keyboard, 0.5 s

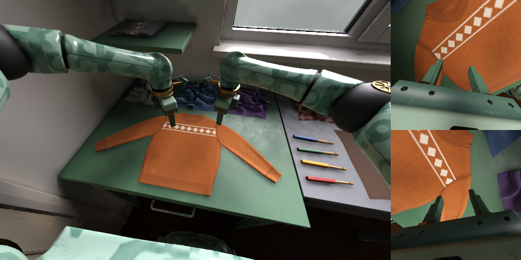R 108 412 390, -1 100 0, 42 1 91, 56. L -104 411 380, 1 100 0, 46 -1 -89, 57. Base. Head 8 52. Camera 1268, 0 79 61, 100 0 0

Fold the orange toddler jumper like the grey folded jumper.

R> a20 f38 w31 e2 x10 L> a3 f37 w66 e16 x11
